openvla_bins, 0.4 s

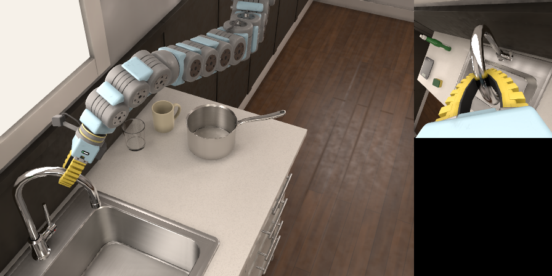R -351 104 1188, -54 79 30, -21 -47 86, 10. Base. Camera 2132, 0 -72 -69

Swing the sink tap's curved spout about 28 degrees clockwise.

129 127 128 127 127 129 139 128 128 128
